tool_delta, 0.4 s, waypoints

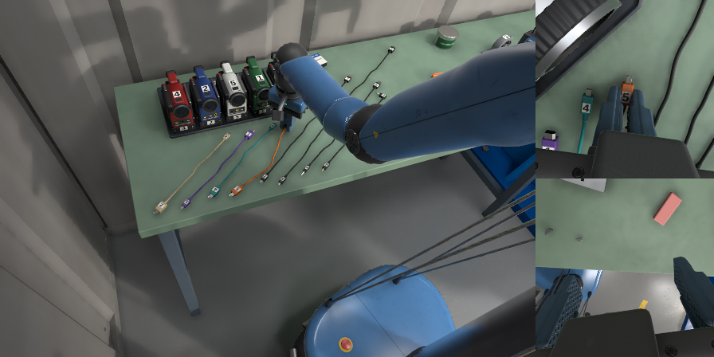R 688 640 794, 0 100 0, 83 0 56, 94. L 89 761 717, 5 100 7, 86 0 -51, 10. Base. Camera 782, 4 82 57, 100 -5 0

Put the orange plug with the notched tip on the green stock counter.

R500500500 L500501508500500500491 B500500500
